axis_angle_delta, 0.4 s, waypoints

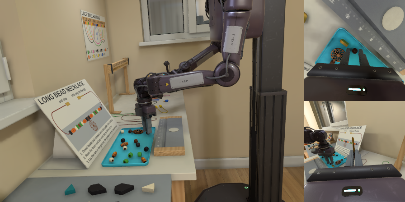R 457 -175 201, 71 71 0, 71 -71 0, 4. L 453 120 27, 0 0 -100, -59 81 0, 26. Base. Camera 305 1141 417, 11 -96 -24, -99 -9 -8

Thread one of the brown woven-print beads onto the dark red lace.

right position: 0.0 0.0 0.0; rotation: -0.97 0.22 0.02 0.1; gripper: 0.0
left position: 0.0 0.0 -1.1; rotation: 0.05 -1.00 0.05 0.5; gripper: 0.9
base: 0.0 0.0 0.0
